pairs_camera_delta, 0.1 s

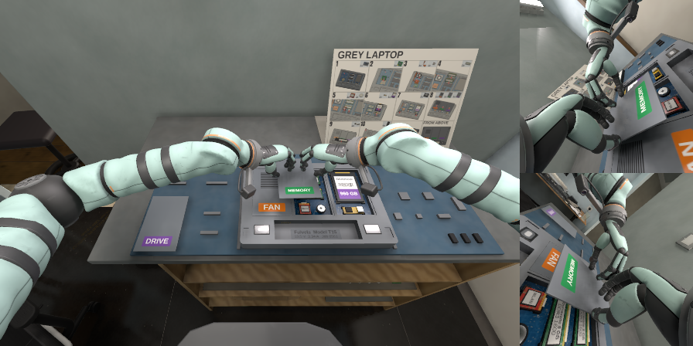R 130 -9 558, -21 45 87, -84 -53 8, 21, tips 12 22 104, 20 56 105, 5 56 105. L 58 -7 560, 27 44 86, -82 57 -4, 20, tips 12 -23 105, 20 -56 105, 5 -55 105. Base. Head 0 43. Camera 525, 0 -64 -77

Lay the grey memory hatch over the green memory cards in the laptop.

R: position x=+32 y=+14 z=-2 rotation rx=+0.2 ry=+0.2 rz=-0.3 grip=-15 thumb thumb_x=+4 thumb_y=+10 thumb_z=-2 middle middle_x=+0 middle_y=+0 middle_z=+0 | L: position x=+35 y=+14 z=-1 rotation rx=+0.6 ry=+0.5 rz=-0.5 grip=-15 thumb thumb_x=+5 thumb_y=-10 thumb_z=-3 index index_x=+0 index_y=+1 index_z=+0 middle middle_x=+0 middle_y=+0 middle_z=+0 | base forward=+0 left=+0 turn_left=+0.0
